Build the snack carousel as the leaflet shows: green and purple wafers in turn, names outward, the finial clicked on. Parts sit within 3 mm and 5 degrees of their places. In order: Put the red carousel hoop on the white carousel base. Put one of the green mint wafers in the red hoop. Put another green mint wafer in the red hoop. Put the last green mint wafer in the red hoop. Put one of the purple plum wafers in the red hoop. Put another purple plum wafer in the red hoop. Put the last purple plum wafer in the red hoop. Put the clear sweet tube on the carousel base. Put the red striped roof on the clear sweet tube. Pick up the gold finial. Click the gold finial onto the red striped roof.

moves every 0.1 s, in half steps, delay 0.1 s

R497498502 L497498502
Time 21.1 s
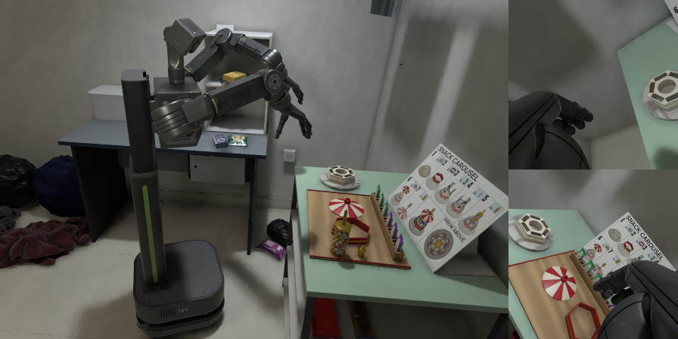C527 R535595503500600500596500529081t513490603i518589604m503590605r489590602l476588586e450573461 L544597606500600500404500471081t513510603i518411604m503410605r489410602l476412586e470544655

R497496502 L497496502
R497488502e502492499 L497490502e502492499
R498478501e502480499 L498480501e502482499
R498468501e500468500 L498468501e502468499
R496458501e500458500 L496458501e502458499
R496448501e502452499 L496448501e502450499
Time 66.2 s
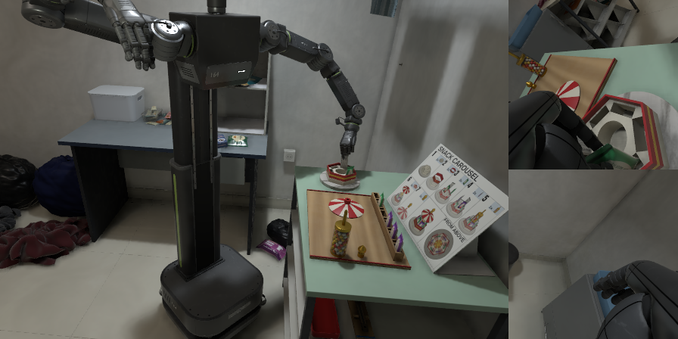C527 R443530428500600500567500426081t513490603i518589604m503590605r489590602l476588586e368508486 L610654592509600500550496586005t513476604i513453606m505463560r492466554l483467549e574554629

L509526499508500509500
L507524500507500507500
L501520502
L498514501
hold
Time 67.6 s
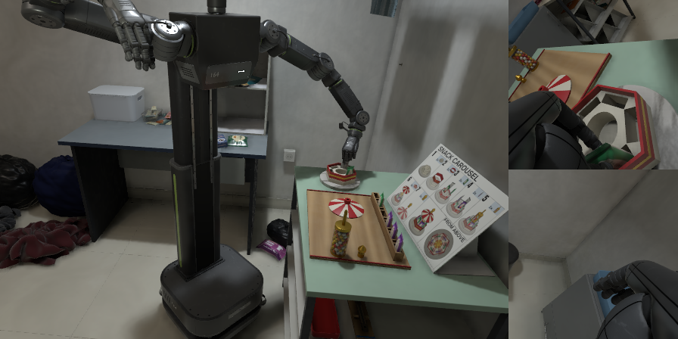C527 R443530428500600500567500426081t513490603i518589604m503590605r489590602l476588586e368508486 L611659592505600503550495586006t513476604i513451606m505463560r492466554l483467549e574561623

Lt500503500i500497500
Lt500507500i499490499m500500501r500500501
Lt500512500i499485499l500500501
Lt500510500i499487499m500500501
Lt500505500i500492500m500500501r500500501
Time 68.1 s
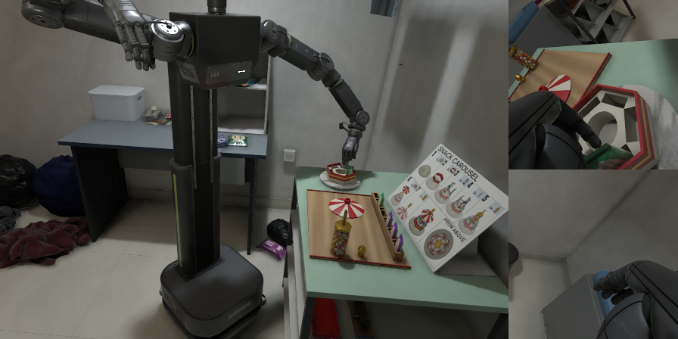C527 R443530428500600500567500426081t513490603i518589604m503590605r489590602l476588586e368508486 L611659592505600503550495586022t512486604i513440605m505463561r492466554l483467549e574561623

Lt500499500
hold
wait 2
L498492501
L498474501
L499454498500496500500
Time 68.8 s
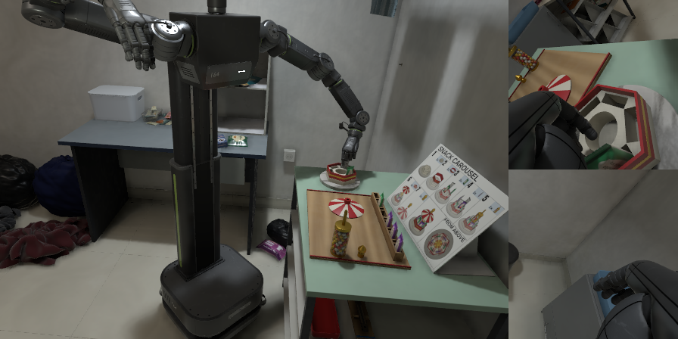C527 R443530428500600500567500426081t513490603i518589604m503590605r489590602l476588586e368508486 L611658592505600503550495586025t513487604i513435605m505463562r492466555l482467550e574560624

L501442490498490501500
L505444475498478501500
L512458449498458501500
L519474427498442501500
L524486412498430501500
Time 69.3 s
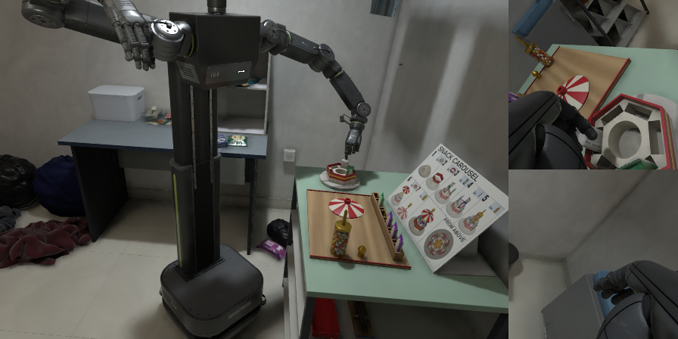C527 R443530428500600500567500426081t513490603i518589604m503590605r489590602l476588586e368508486 L613648587504600504535495593025t513487604i513435605m505463562r492466555l482467550e575552629

L525494407497426502500
L524500405498424501500
L521502409497426499500e516500470
L522502414497430499500e523492458
L519504420496436498500
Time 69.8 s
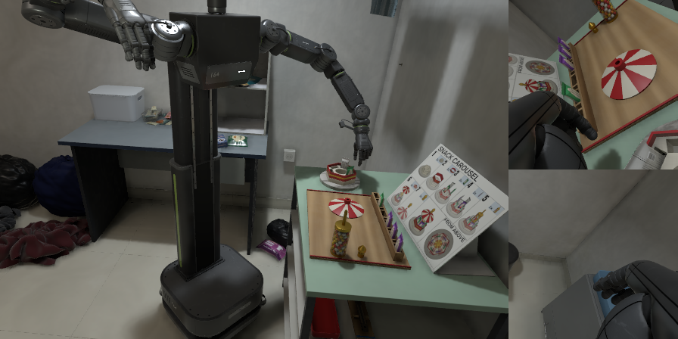C527 R443530428500600500567500426081t513490603i518589604m503590605r489590602l476588586e368508486 L618648567500600505482495598025t512487604i513435605m505463562r492466555l482467550e578552624

L516504434496448498500
L509500448497462499500e531472439
L507496464497472499500e513492470
L507496471498476501500
L509500475499476498500
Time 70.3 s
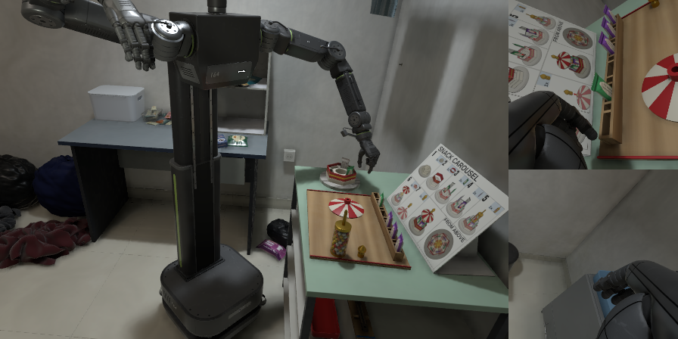C527 R443530427500600500567500426081t513490603i518589604m503590605r489590602l476588586e368508486 L621648554498600503451496587025t512487604i513435605m505463562r492466555l482467550e582549614

L511500473499474498500
L515502461499466498500
L520504439499450498500
L523506420499434498500
L525508411498426497500
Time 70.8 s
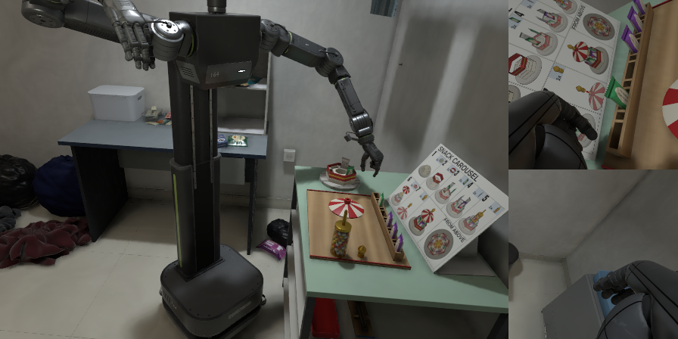C527 R443530428500600500567500426081t513490603i518589604m503590605r489590602l476588586e368508486 L624649545498600502430497571025t512487604i513435605m505463562r492466555l482467550e580559610

L524510410498424497500
L524514410498424497500e485556387
L520514417499432498500
L516512434499444498500
L507510457501462497500
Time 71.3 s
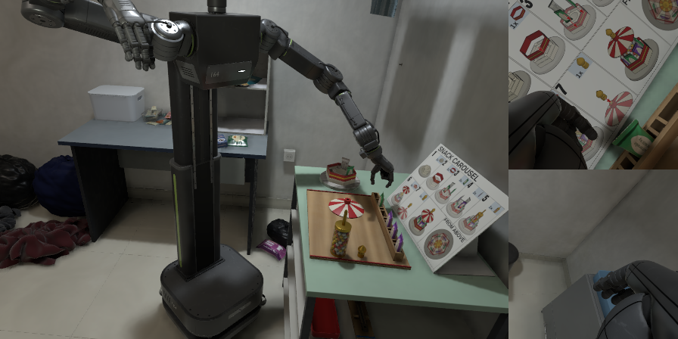C527 R443530427500600500567500426081t513490603i518589604m503590605r489590602l476588586e368508486 L630652526497600500403498525025t512487604i513435605m505463562r492466555l482467550e577570589

L503504479
hold
hold
hold
hold
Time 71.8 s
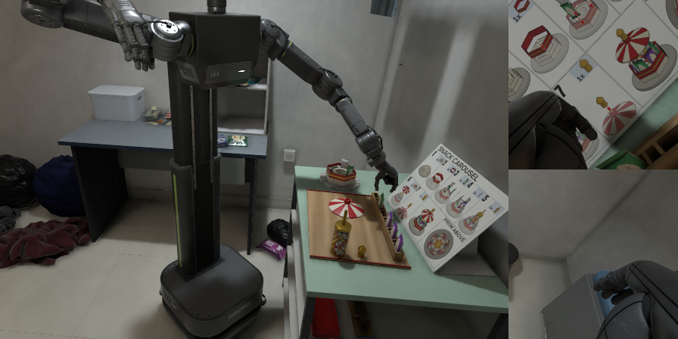C527 R442530428500600500567500426081t513490603i518589604m503590605r489590602l476588586e368508486 L630653522499600500401499512025t512487604i513435605m505463562r492466555l482467550e576572584

L500516500501500502500t500495500i500505500
L500532500501498502500
L499542498501498502500t500495500i500505500
L497542499501498502500t500496500i500505500
L497528499t500496500i500505500
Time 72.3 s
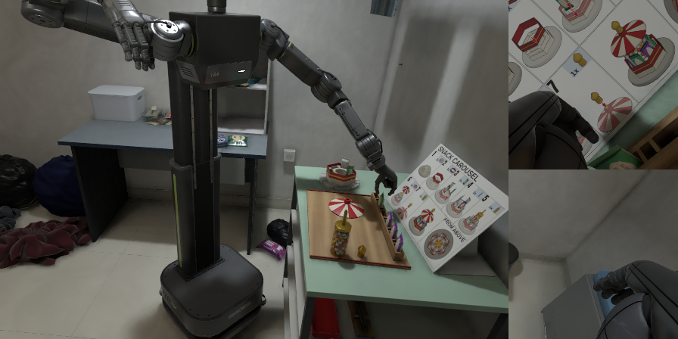C527 R443530427500600500567500426081t513490603i518589604m503590605r489590602l476588586e368508486 L630658521498600501401497512018t513482604i513440605m505463562r492466555l482467550e573575578

Lt500496500i500505500
Lt500496500i500505500
Lt500496500i500505500
Lt500496500i500506500
Lt500496500i501506500
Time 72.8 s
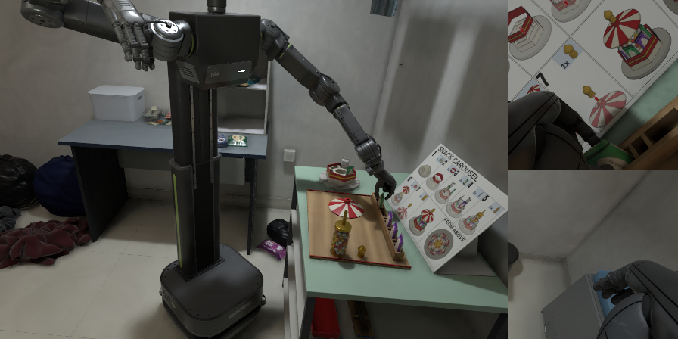C527 R442530428500600500567500426081t513490603i518589604m503590605r489590602l476588586e368508486 L630661521497600501401497511008t513476605i513447606m506463562r492466555l482467550e572576577

Lt500495500i501506500
Lt500495500i501505500
Lt500498499i500503499
Lm500500499r499500499l500500499
Lm500500498
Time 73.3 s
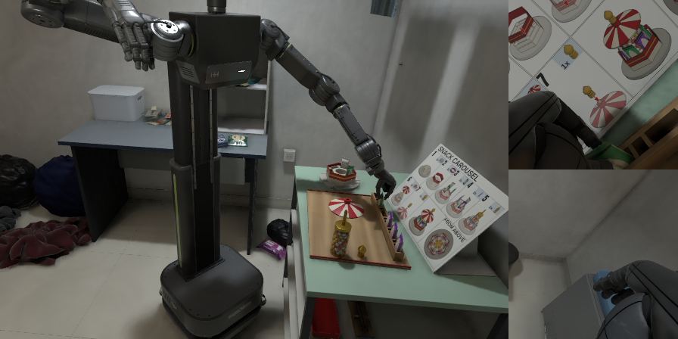C527 R442530427500600500567500426081t513490603i518589604m503590605r489590602l476588586e368508486 L630661521497600501401497511004t513474605i513451606m506463562r492466555l482467550e572576577

Lr500500498
hold
L499488503
L499468503
L497448507
L494434513
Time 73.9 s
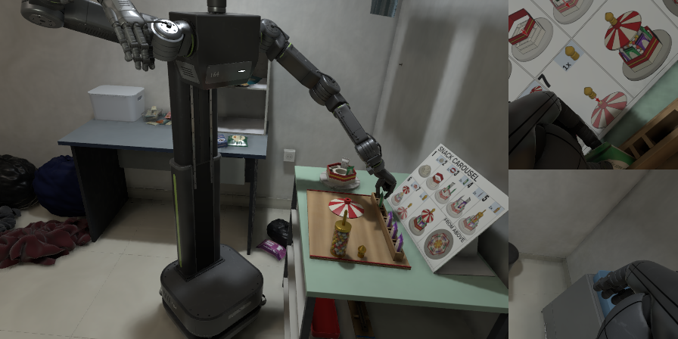C527 R442530427500600500567500426081t513490603i518589604m503590605r489590602l476588586e368508486 L630658521497600501401497511004t513474604i513452606m506463560r492466553l482467549e574574580

L478432532503498501500e531464568
L454436554e528462589
L429450574506496501500e520464599
L411466583506496501500
L403478586506496501500
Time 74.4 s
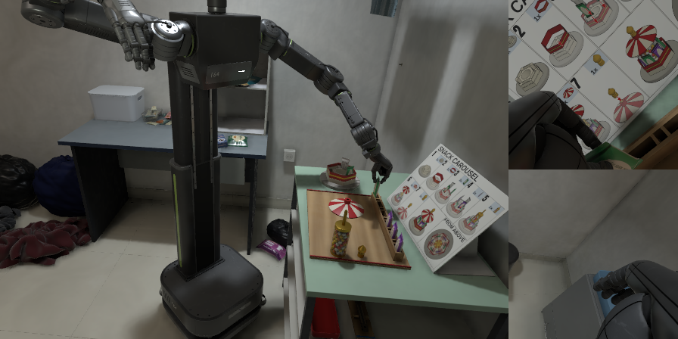C527 R443530427500600500567500426081t513490603i518589604m503590605r489590602l476588586e368508486 L622645530498600503400498510004t513474604i513452606m506463560r492466553l482467549e579566599

L404486590507496503500
L414490598507494503500
L429492610507494503500
L445492620507494503500
L463492628507496503500
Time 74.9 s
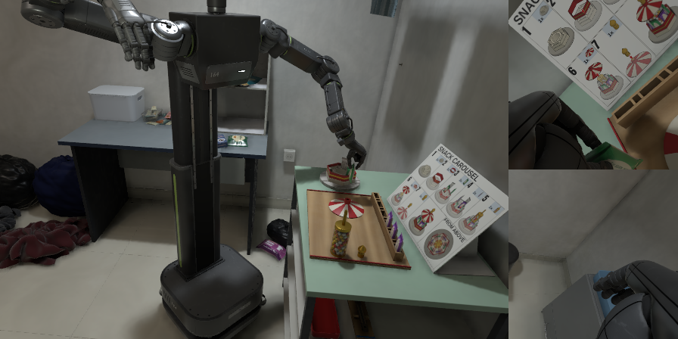C527 R443530427500600500567500426081t513490603i518589604m503590605r489590602l476588586e368508486 L604642551498600507400497506004t513474604i513452606m506463560r492466553l482467549e577560618

L474500630508496502500
L475512629507494500500
L474522613506494501500
L474528584
L480524554503498501500
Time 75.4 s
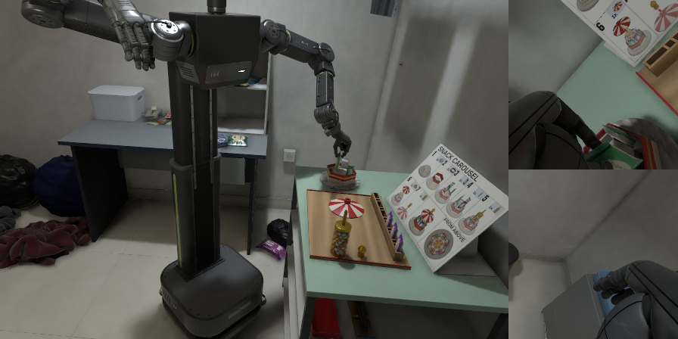C527 R443530428500600500567500426081t513490603i518589604m503590605r489590602l476588586e368508486 L597644577497599511400497502004t513474604i513452606m506463560r492466553l482467549e574550631

L489516527
L496506512
hold
L499500503501500502500
hold
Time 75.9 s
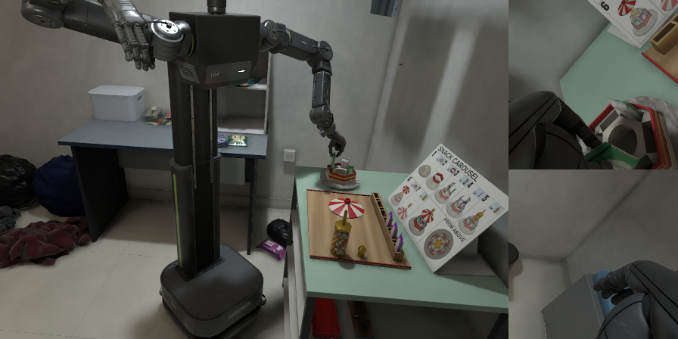C527 R443530428500600500567500426081t513490603i518589604m503590605r489590602l476588586e368508486 L596646582497599512400497501004t513474604i513452606m506463560r492466553l482467549e573550632

hold
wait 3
L497500499
hold
hold
hold
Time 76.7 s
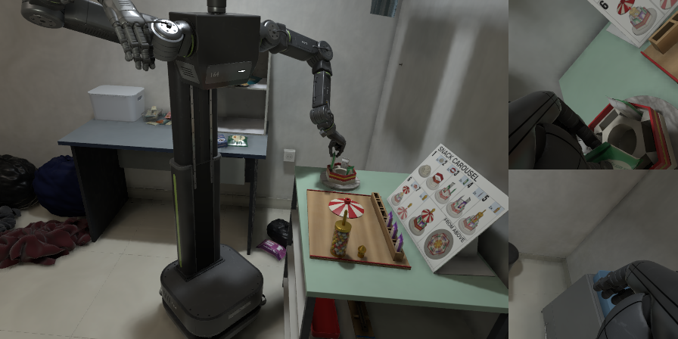C527 R443530428500600500567500426081t513490603i518589604m503590605r489590602l476588586e368508486 L596647582496599512400496501004t513474604i513452606m506463560r492466553l482467549e573550632

L501508502501498497500
L503516501501498494500
L503520501e504514488
L500518500
L499510498
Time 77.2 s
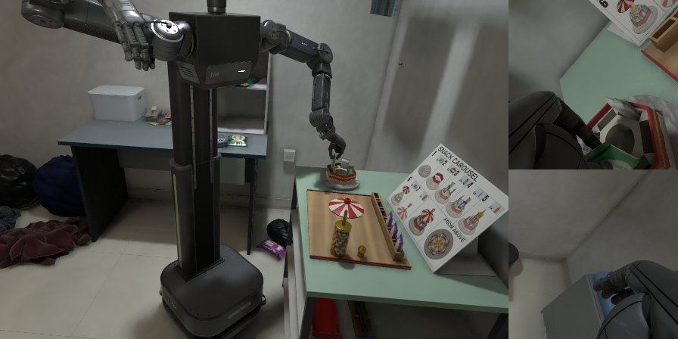C527 R443530428500600500567500426081t513490603i518589604m503590605r489590602l476588586e368508486 L596650582498599513400498501004t513474604i513452606m506463560r492466553l482467549e574552630

L498506494
L498502494
L499504498
L499510506493500500500
L498516511488500501500
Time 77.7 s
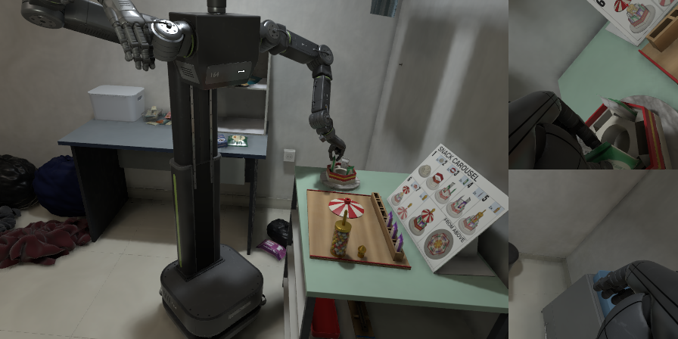C527 R443530428500600500567500426081t513490603i518589604m503590605r489590602l476588586e368508486 L596651581498599512400498501004t513474604i513452606m506463560r492466553l482467549e574554630

L496520515486500500500
L494524516486500500500
L493524514486500500500
L493526512
L494522506493500500500
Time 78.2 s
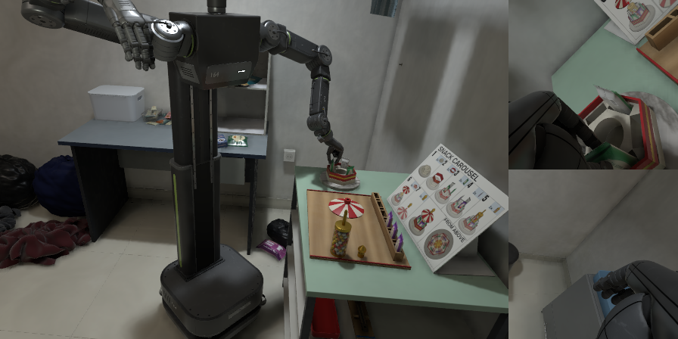C527 R443530428500600500567500426081t513490603i518589604m503590605r489590602l476588586e368508486 L595656583498600502400498501004t513474604i513452606m506463560r492466553l482467549e573554631

L497516502
L499508503
L500504500500500500500
hold
hold
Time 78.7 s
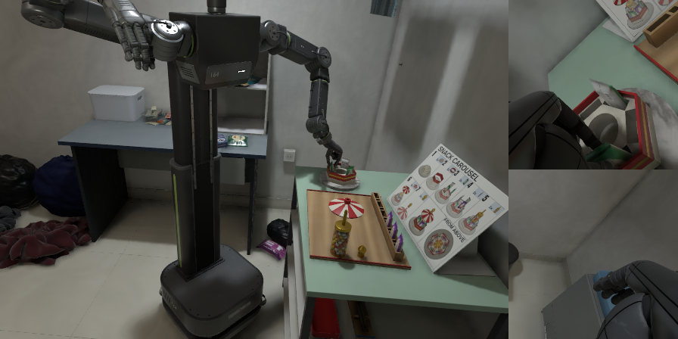C527 R443530428500600500567500426081t513490603i518589604m503590605r489590602l476588586e368508486 L595658583498600500400498501004t513474604i513452606m506463560r492466553l482467549e572556631

L499500503
Lt501498500i500501500l500500499
Lt500499500l500500499
Lt500501500i500499500l500500501
Lt500502500l500500501
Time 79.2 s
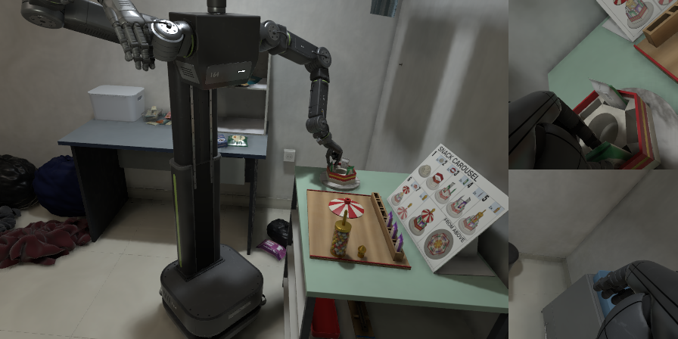C527 R443530428500600500567500426081t513490603i518589604m503590605r489590602l476588586e368508486 L595659583498600500400498501005t513475605i513451606m506463560r492466553l482467548e572556631

Lt500502500i500498500
Lt500503500i500497500
Lt500505500i499492500r500500501
Lt500503500m500500501
Lt500500499r500500502l500500501
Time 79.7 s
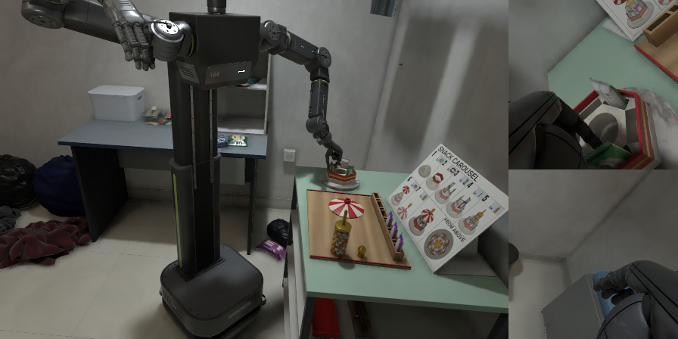C527 R443530428500600500567500426081t513490603i518589604m503590605r489590602l476588586e368508486 L595659583498600500400498501013t513480605i513444606m506463560r492466554l482467549e572556631

Lt500499500m500500502
Lt500499500
hold
L498496501
L498478501i500501499
L500456500
L509438492498498501500
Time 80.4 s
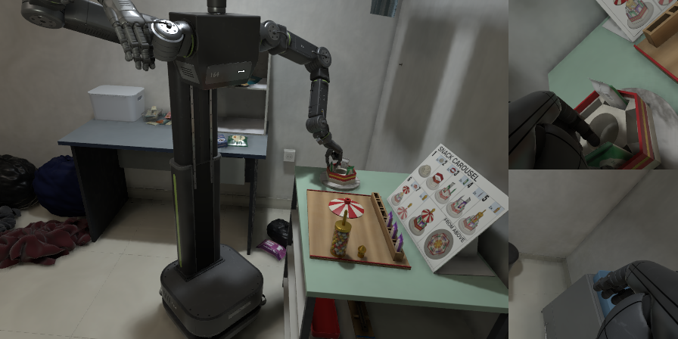C527 R443530428500600500567500426081t513490603i518589604m503590605r489590602l476588586e368508486 L595657583498600500400498501013t513479604i513443605m506463562r492466555l482467550e573553632

L522432478496496501500
L546440453491494501500
L569452430486490500500
L584466413483488499500
L587476411483488499500
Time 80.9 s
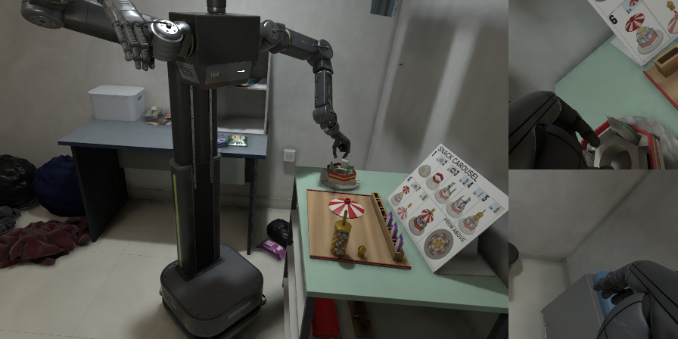C527 R442530428500600500567500426081t513490603i518589604m503590605r489590602l476588586e368508486 L604644574498600495400498496013t513479604i513444605m506463562r492466555l482467550e574550631

L575490424487490499500
L556504444490492499500e513528458
L531508467
L513504487496498498500
hold
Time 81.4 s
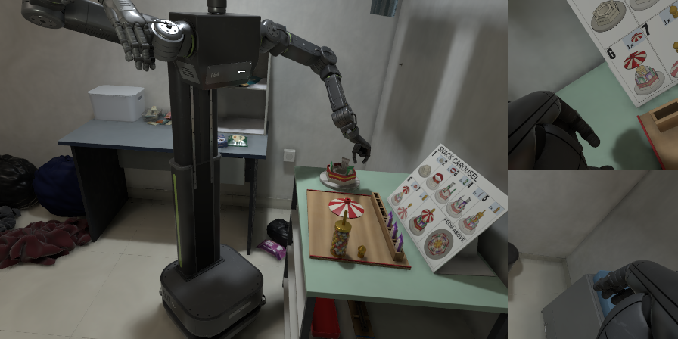C527 R443530427500600500567500426081t513490603i518589604m503590605r489590602l476588586e368508486 L617644560498599487401497490013t513479604i513444605m506463562r492466555l482467550e577555623

hold
hold
B500500499
B501500490
B502500473
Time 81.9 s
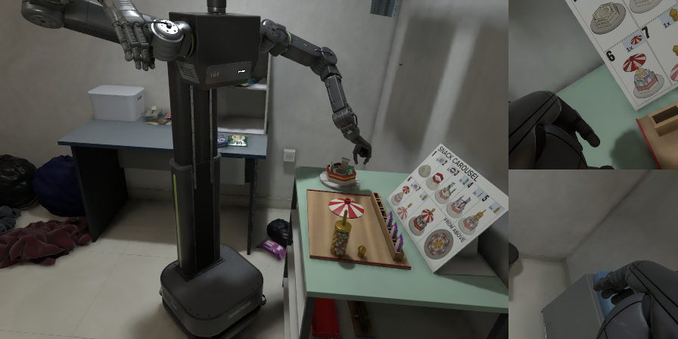C527 R442530428500600500567500425081t513490603i518589604m503590605r489590602l476588586e368508487 L617644560499599486400498491013t513479604i513444605m506463562r492466555l482467550e577555622

B503501456
B504501444
B504501439
B504500441
B503500452
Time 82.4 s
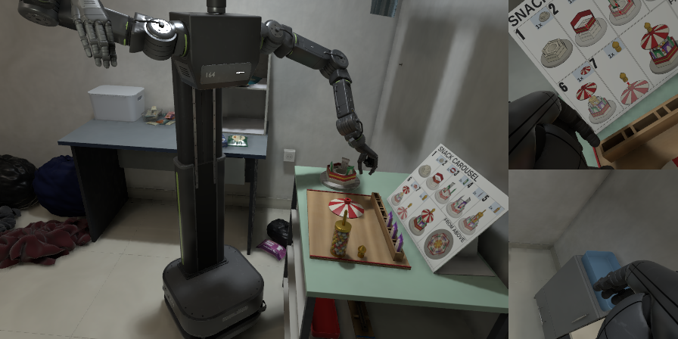C527 R419530432500600500552500415081t513490603i518589604m503590605r489590602l476588586e355508505 L614644530497599487400498509013t513479604i513444605m506463562r492466555l482467550e587555597

B502500468
B501500486
hold
hold
hold
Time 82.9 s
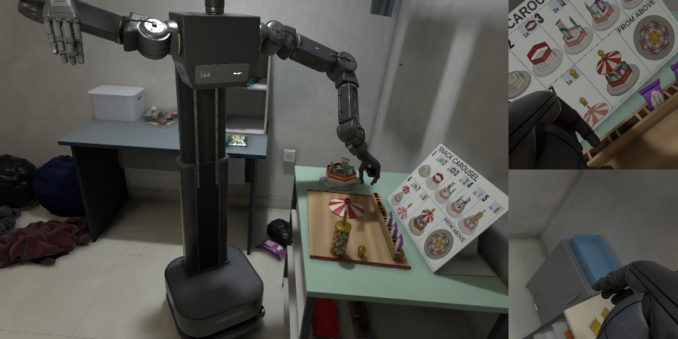C527 R408530435500600500545500411081t513490603i518589604m503590605r489590602l476588586e352508511 L611644518496599487401498516013t513479604i513444605m506463562r492466555l482467550e589555589

hold
hold
L509494482t500504500i500495500
L521492460497498499500t500508500i500491500
L537502430494496502500
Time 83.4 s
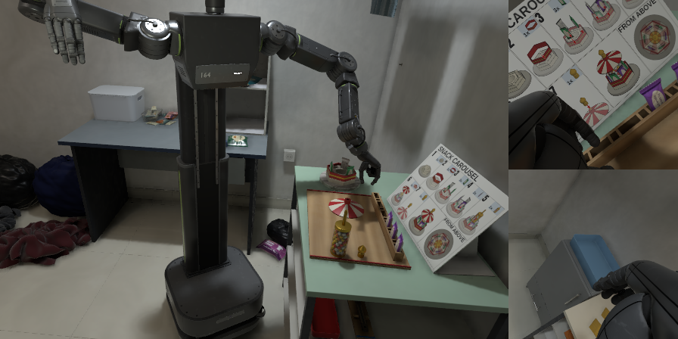C527 R408530435500600500545500411081t513490603i518589604m503590605r489590602l476588586e352508511 L612643517496599487401498516016t513480604i513441605m506463562r492466555l482467550e589556588

L549518407491494501500
L556534396491494501500
L556542396493494500500
L545542415493496500500
L531536439494496499500
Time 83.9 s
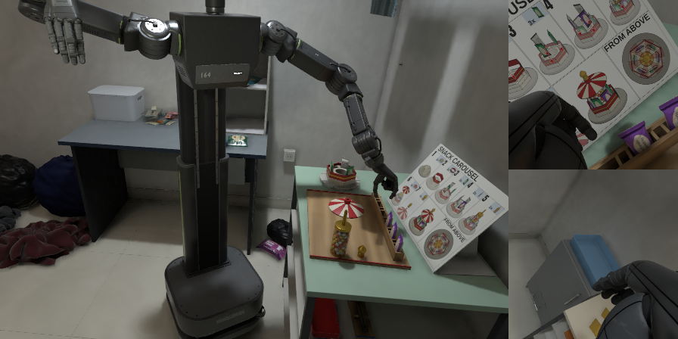C527 R409530435500600500545500411081t513490603i518589604m503590605r489590602l476588586e352508511 L623649496494598482401497513025t513486604i513435605m506463562r492466555l482467550e584568568

L517522467
L508510487
hold
hold
hold
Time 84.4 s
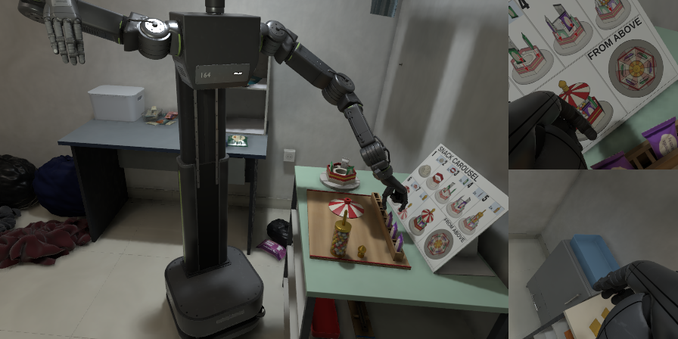C527 R408530435500600500545500411081t513490603i518589604m503590605r489590602l476588586e352508511 L626653490495598480401497511025t513486604i513435605m506463562r492466555l482467550e582571562

L500516500498500501500t500497500i500502500
L500532500499502503500t500495500i500505500e487510477
L500542500t500495500
L501540502499502503500t500495500i500504500
L499528503t500496500i500504500
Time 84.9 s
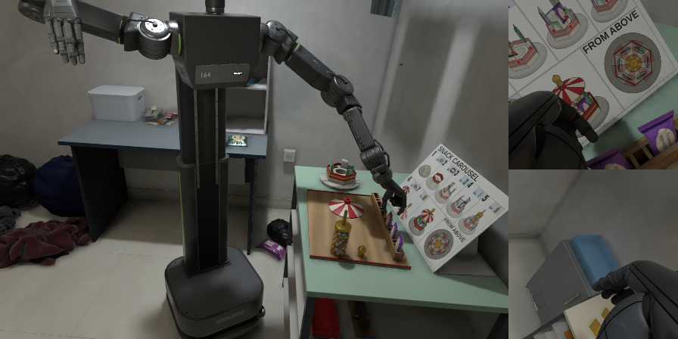C527 R409530435500600500545500411081t513490603i518589604m503590605r489590602l476588586e352508511 L627658490493598479401496512018t513482604i513439605m506463562r492466555l482467550e579573558

Lt500496500i500504500
Lt500496500i500504500
Lt500496500i500504500
Lt500496500i500504500
Lt500496500i500504500
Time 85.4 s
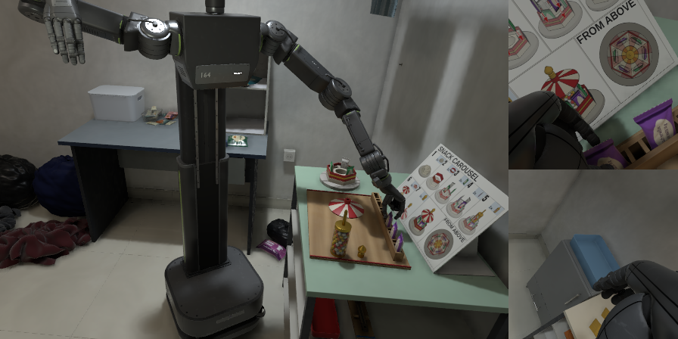C527 R409530435500600500545500411081t513490603i518589604m503590605r489590602l476588586e352508511 L627661490493598479401495513010t513476605i513445605m506463562r492466555l482467550e578574557

Lt499496500i500504500
Lt499496500i500504500
Lt500495500i501504500
Lt500499500i500501500
Lt500498499i500502499m500500499r500500499
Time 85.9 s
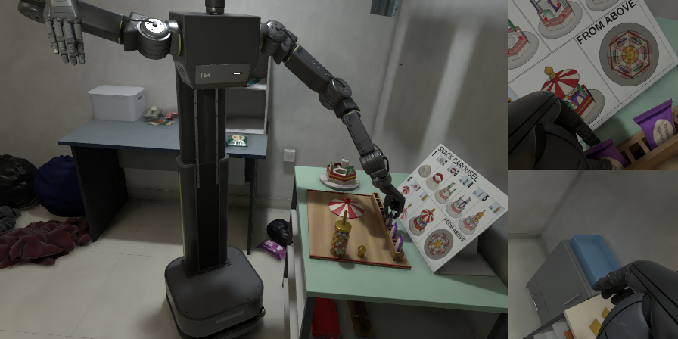C527 R409530435500600500545500411081t513490603i518589604m503590605r489590602l476588586e352508511 L627661490493598479401495513003t512472605i513449606m506463562r492466555l482467550e578574557

L501496502l501500499
L501478502t500496499i500503499m500500498
L501458502r500500499
L499438503500506500500l500500499
L499426503500516500500
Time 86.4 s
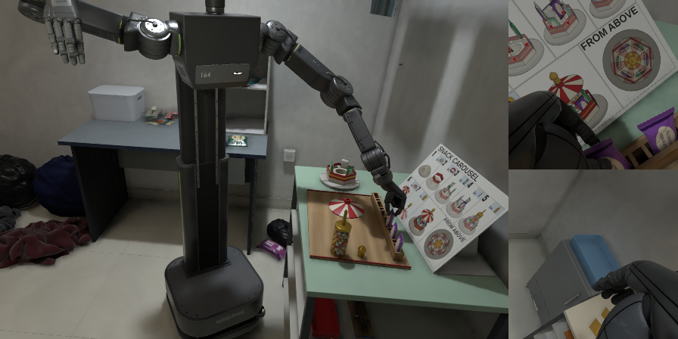C527 R409530435500600500545500411081t513490603i518589604m503590605r489590602l476588586e352508511 L627655490493598480401496513003t512471605i513449605m506463560r492466554l482467549e581571561

L500418507501536502500
L503418515501554502500
L505430537503568501500
L509448561503574501500
L511468582504574502500
